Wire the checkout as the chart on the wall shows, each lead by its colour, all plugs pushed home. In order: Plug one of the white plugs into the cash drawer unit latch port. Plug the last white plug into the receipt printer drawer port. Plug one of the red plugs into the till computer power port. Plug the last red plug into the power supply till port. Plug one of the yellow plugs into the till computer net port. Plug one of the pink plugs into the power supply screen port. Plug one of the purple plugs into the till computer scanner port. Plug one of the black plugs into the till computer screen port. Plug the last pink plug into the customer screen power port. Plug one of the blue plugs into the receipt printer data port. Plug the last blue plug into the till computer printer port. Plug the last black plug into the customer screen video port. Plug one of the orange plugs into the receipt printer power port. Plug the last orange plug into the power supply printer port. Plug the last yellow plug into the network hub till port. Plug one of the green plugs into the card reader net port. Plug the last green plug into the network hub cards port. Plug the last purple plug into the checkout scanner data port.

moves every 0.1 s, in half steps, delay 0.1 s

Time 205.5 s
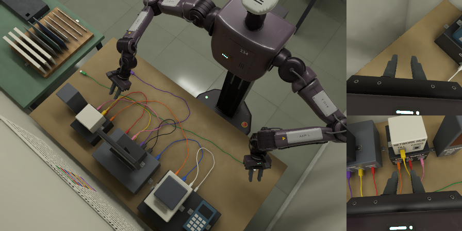C570 R419832397453577456431500573027e476780500 L589832288502577436400499496029e660763325

R513490512500504500500 L507504505500492500500e474466480
R515490514500504500500 L508506506500490500500e469462477
R519488515500506500500 L507506508500488500500e457452472
R521488518500506500500 L511506506502486499500e451448474
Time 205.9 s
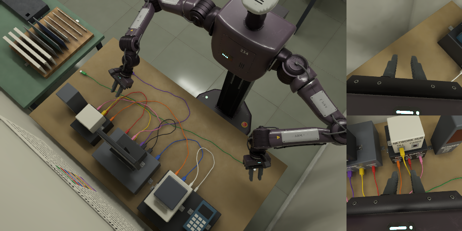C570 R422830400451576457434500575027e477777503 L590833289506577436401499489029e655756321

R521486518500506500500 L514506504500486497500e452454481
R523486520500506500500e509500511 L514506507499486498500e453464483
R523486520500506500500e515514508 L511506509500486500500e453470486
R523488520500508500500e515520508 L509508508500486500500e454474490
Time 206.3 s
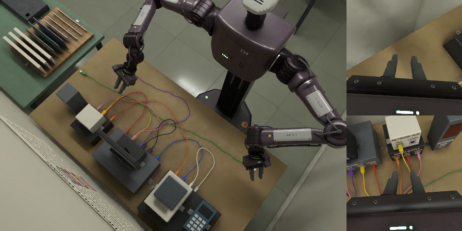C570 R426827403449576459437500578027e478774506 L592835290513576437402499478029e645746316

R523486520498508501500 L509508508500486500500e457478490
R526486520498508501500 L512514514502478499500e434472489
R530482525500510500500 L520524523502460499500e400468486
R524486521500508500500 L524530527500448500500e391478491
